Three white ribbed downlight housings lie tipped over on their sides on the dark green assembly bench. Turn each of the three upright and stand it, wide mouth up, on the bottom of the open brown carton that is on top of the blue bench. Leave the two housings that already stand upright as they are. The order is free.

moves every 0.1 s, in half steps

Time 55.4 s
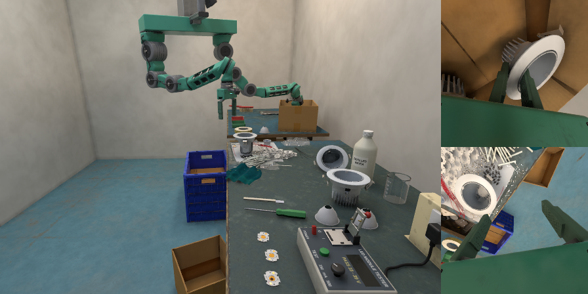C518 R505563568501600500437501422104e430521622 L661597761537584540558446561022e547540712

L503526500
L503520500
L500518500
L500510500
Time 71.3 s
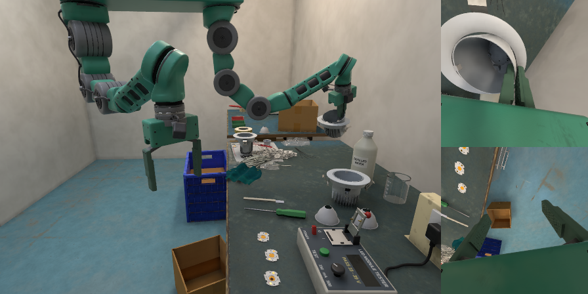C518 R470563377501600500420501439104e411521448 L635560528521593529591471528005e536540507

L504468501487526523500
L503470500487526523500
L503470500485526523500
L503470500486524525500
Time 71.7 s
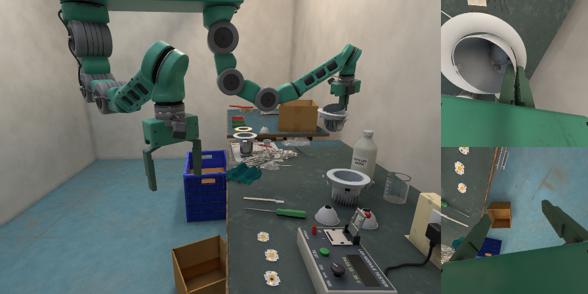C518 R470563377501600500420501439104e411521448 L635554528509598517599489512005e544531510

L504468501487526523500
L504466501487526523500
L502468501487526523500
L502470501489524521500
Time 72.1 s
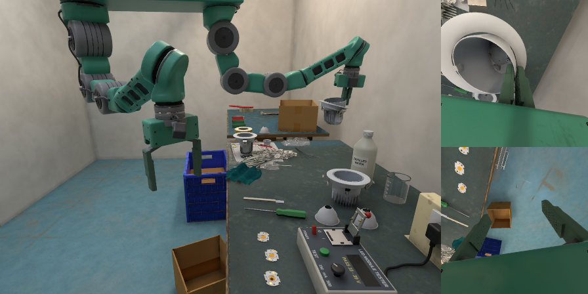C518 R470563377501600500420501439104e411521448 L636548528494600507600507493005e552516512

L500476503489518517500
L500482503493512512500
L500492500497506508500
hold
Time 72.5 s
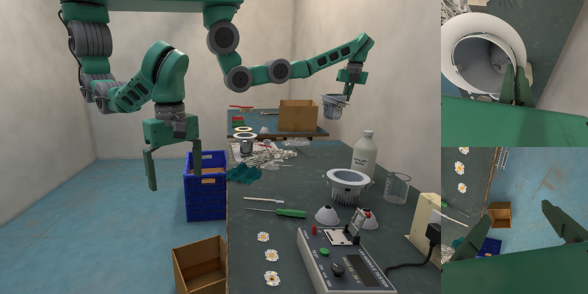C518 R470563377501600500420501439104e411521448 L636544528485599502597515483005e555505514

L500498500
hold
hold
B497501500
B493502500
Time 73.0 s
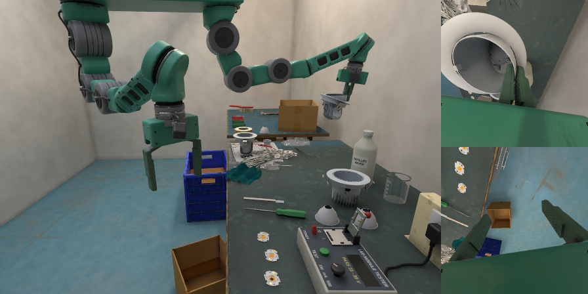C518 R470563377501600500420501439104e411521448 L636544528485599502597515483005e555505514

B487503500
B482505500
B477506500
B471508500
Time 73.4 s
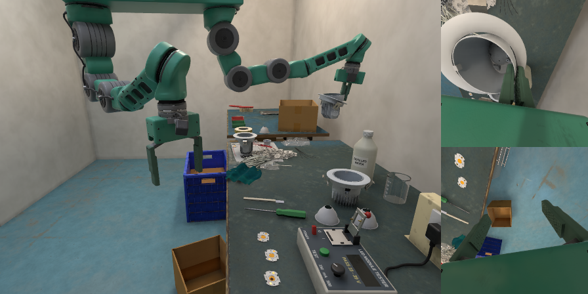C518 R470563385501600500420501439104e411521455 L636544536485599502597515483005e555505522

B467509500
B463510500
B458511500
B453513500
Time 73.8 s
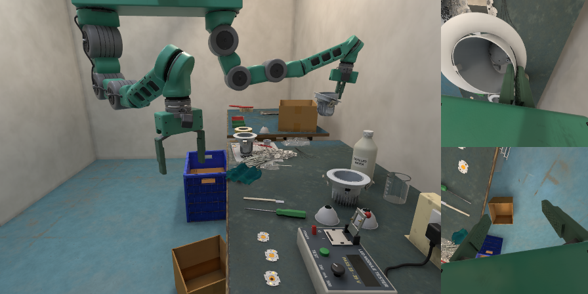C518 R471563401501600500420501440104e411521472 L637544552485599502597515483005e556505538

B450514500
B446514500
B443515500
L499498502 B439516500
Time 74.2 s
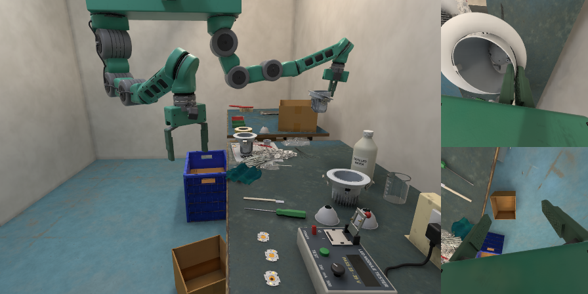C518 R472563425501600500420501439104e412521495 L638544576485599502597515483005e556505562

B436517500
B434518500
B432519500
B431519500
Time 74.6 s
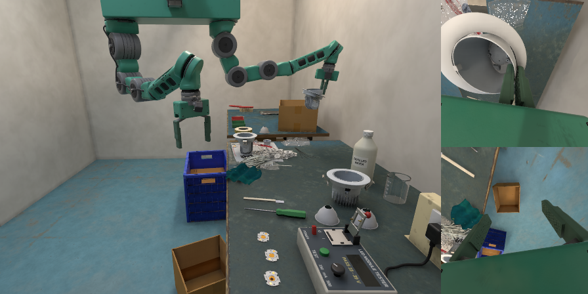C518 R473563454501600500420501439104e413521525 L639544605485599502597515483005e557505591

B429519500
B428519500
B427519500
B427520500
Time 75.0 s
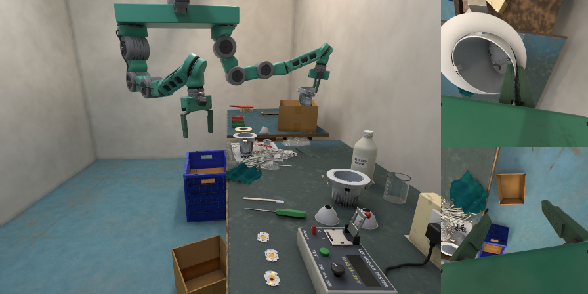C518 R474563486501600500420501439104e414521557 L640544637485599502597515483005e558505623

B427520500
B428519500
B430519500
B431519500
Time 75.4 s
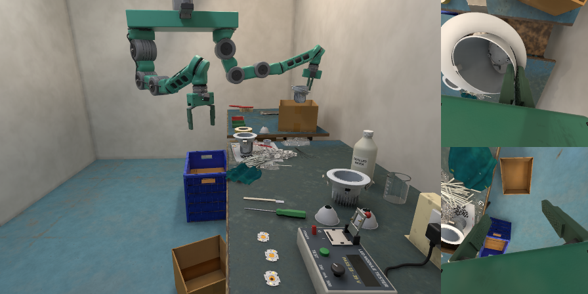C518 R475563519501600500420501439104e415521589 L641544670485599502597515483005e560505655

B433518500
B435517500
B437517500
B439516500
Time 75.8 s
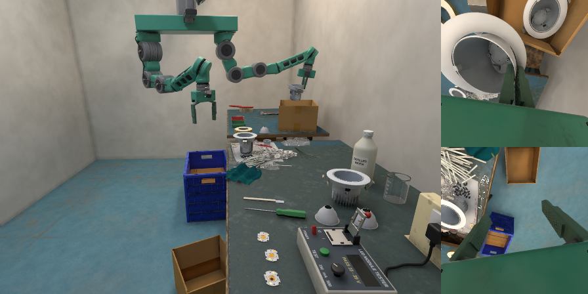C518 R476563548501600500420501439104e416521618 L642544699485599502597515483005e561505684

B442516500
B446515500
B450513500
B454512499
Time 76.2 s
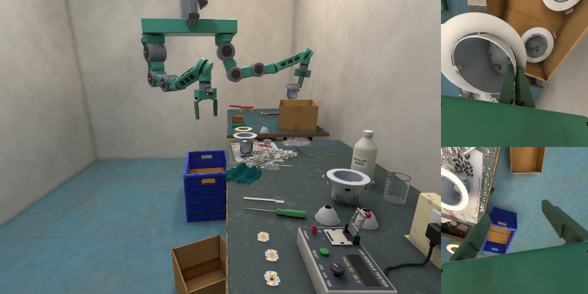C518 R477563573501600500420501440104e417521643 L643544723485599502597515483005e561505709

B459511500
B462510500
B467509500
B472508500
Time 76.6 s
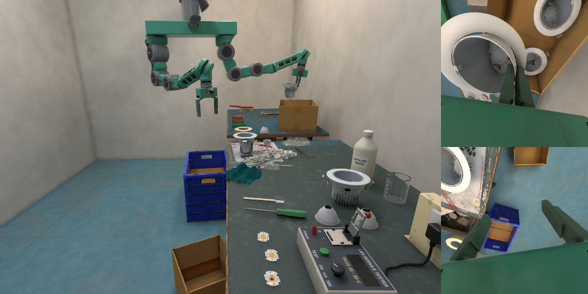C518 R477563588501600500420501440104e418521660 L643544739485599502597515483005e562505726

B477506500
B482505500
B487504500
B492502500
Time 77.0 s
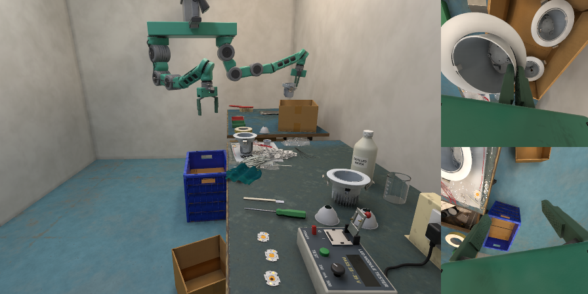C518 R477563598501600500420501440104e418521669 L643544748485599502597515483005e562505735

hold
hold
hold
hold
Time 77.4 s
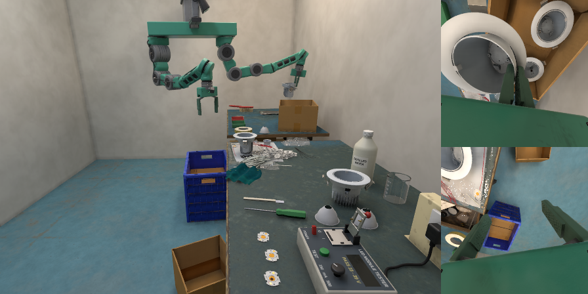C518 R477563599501600500420501440104e418521669 L643544749485599502597515483005e562505735

hold
hold
hold
L504522498
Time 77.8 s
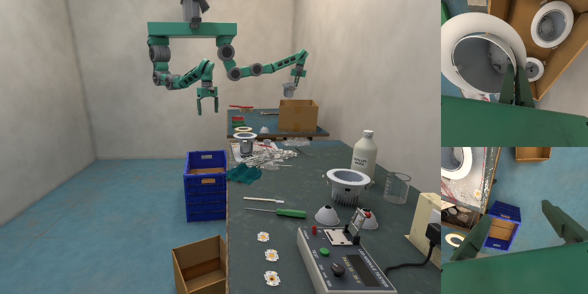C518 R477563599501600500420501440104e418521669 L643544749485599502597515483005e562505735

L507550498500500503500e501522498
L506580495499502504500e501520498
Re500498500 L508592496499502504500e501526498
L507596498
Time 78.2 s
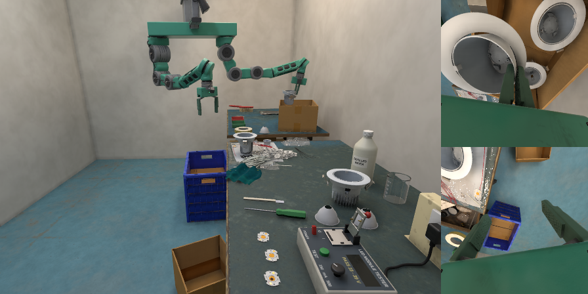C518 R478563599501600500420501440104e418521669 L645562749483598502597517482005e563510735

L504590498
L501582498
L501578498e496528499
L502568501
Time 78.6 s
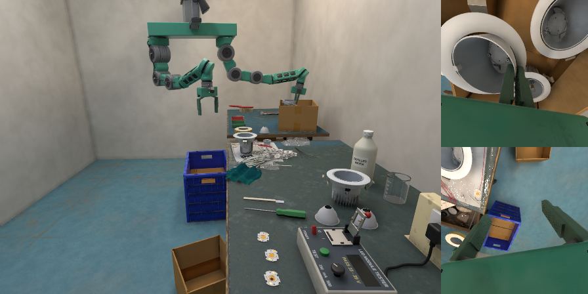C518 R477563599501600500420501440104e418521669 L645580748483598502597517482005e563519735

L502560501
L502554501
L500554500
L500556500
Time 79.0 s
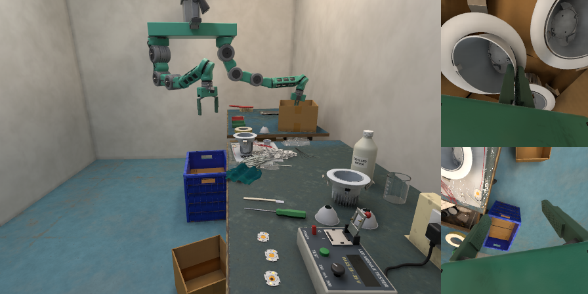C518 R478563599501600500420501440104e418521669 L645592748483598502597517482005e563523735

L500554500
L502542501
L502530501
L502522501
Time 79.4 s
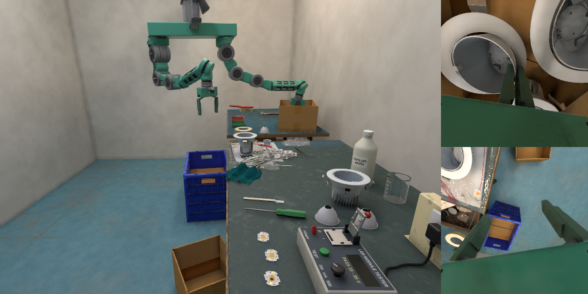C518 R477563599501600500420501440104e418521669 L645601749483599502597517482005e564525735

L500518500
L500512500
L500502500
hold
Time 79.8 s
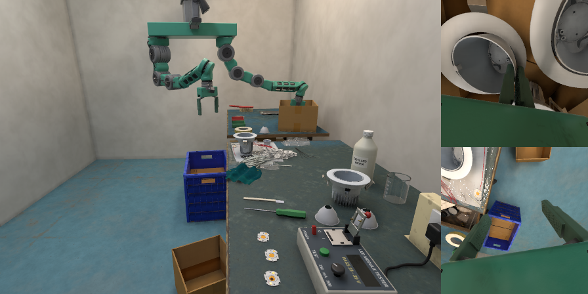C518 R478563599501600500420501440104e418521669 L646603749482598502597518482005e564525735

hold
L500502500501500498514
hold
hold
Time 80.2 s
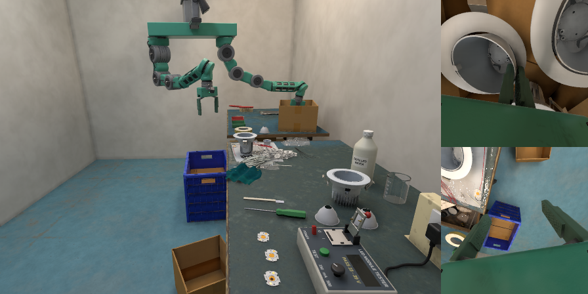C518 R478563599501600500420501440104e418521669 L645603749483599502597517482009e564525735

hold
hold
hold
L500498500
L503478500
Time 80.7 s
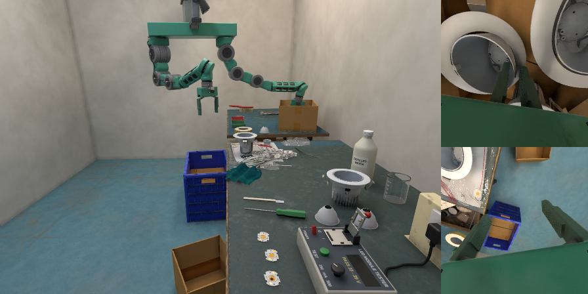C518 R478563599501600500420501440104e418521669 L645603749483599503597517482020e564526735

L507456498
L510438497
L508426499
L506412499
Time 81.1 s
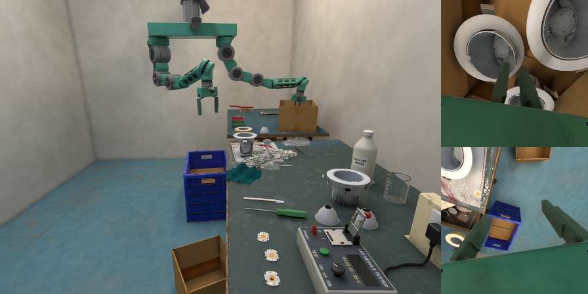C518 R478563599501600500420501440104e418521669 L647591748484599503597517482020e564523735

L503400500
L496394499
L487396497499500502540
L464408495500500503540
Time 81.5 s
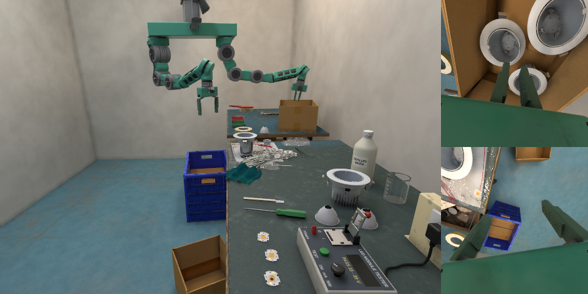C518 R478563599501600500420501440104e418521669 L646570748484599502597516482020e563516735

L440424489500500503540
L421442485500500503540
L415454486499500502540
L430466489499500502540
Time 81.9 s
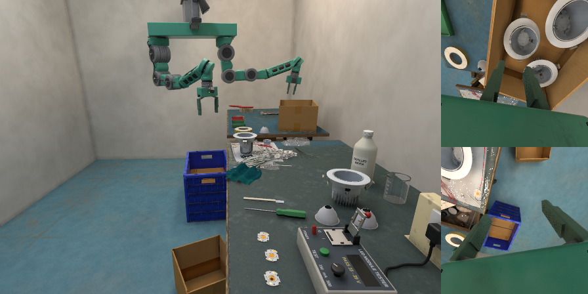C518 R478563599501600500420501440104e418521669 L632556745485599503597516482040e550513733

Re500502500 L452478494499500504540e456466494
Re500504500 L475490496499500504536e480468497
hold
hold
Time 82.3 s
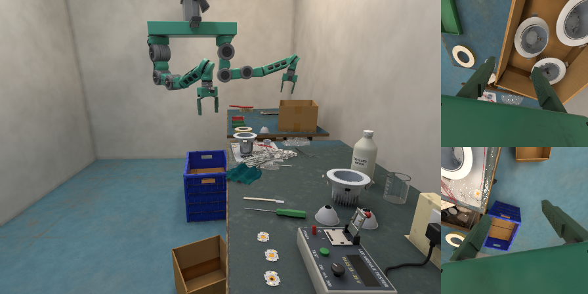C518 R478563599501600500420501440104e418521669 L625553744484599502597517482076e544509732

hold
hold
hold
hold
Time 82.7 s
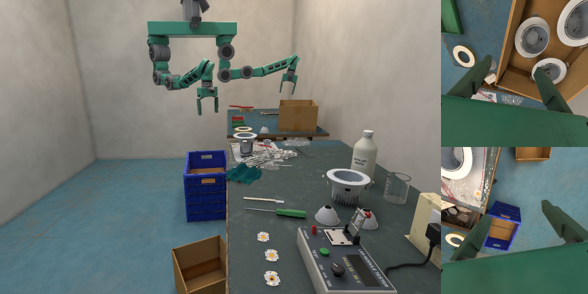C518 R478563599501600500420501440104e418521669 L625553744483599502597517482085e544509732

hold
hold
hold
hold
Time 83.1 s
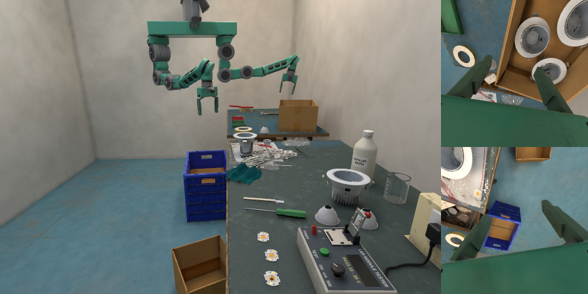C518 R478563599501600500420501440104e418521669 L625553744483599502597517482085e544509732

done
